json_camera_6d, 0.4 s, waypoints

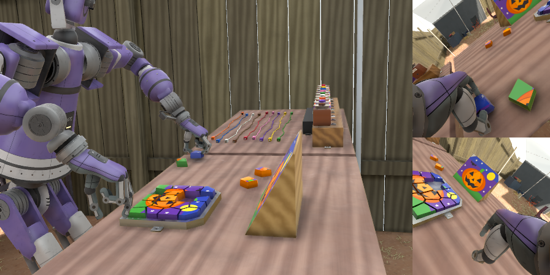R -192 151 889, 6 98 20, 100 -7 4, 23, tips 15 21 124, 15 73 126, 7 44 74, -10 40 66. L -33 65 1662, 5 98 20, -92 -3 38, 22, tips 17 -20 107, 17 -72 108, 6 -43 68, -10 -40 60. Base. Camera 1252, -6 -98 -20
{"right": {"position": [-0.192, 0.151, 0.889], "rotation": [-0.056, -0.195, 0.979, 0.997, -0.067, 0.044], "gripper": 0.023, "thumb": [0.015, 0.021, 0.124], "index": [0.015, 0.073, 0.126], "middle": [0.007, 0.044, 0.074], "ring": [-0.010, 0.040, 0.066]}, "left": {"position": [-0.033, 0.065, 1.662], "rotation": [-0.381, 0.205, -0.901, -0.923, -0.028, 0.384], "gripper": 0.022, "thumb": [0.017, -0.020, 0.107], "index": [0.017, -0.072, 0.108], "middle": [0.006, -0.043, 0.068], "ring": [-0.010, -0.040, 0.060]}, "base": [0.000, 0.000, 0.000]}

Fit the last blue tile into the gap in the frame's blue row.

{"right": {"position": [-0.193, 0.151, 0.889], "rotation": [-0.056, -0.195, 0.979, 0.997, -0.067, 0.044], "gripper": 0.023, "thumb": [0.015, 0.021, 0.124], "index": [0.015, 0.074, 0.126], "middle": [0.007, 0.044, 0.074], "ring": [-0.010, 0.040, 0.066]}, "left": {"position": [-0.032, 0.026, 1.593], "rotation": [-0.365, 0.205, -0.908, -0.929, -0.020, 0.369], "gripper": 0.007, "thumb": [0.017, -0.030, 0.104], "index": [0.019, -0.061, 0.104], "middle": [0.006, -0.043, 0.064], "ring": [-0.010, -0.041, 0.057]}, "base": [0.000, 0.000, 0.000]}
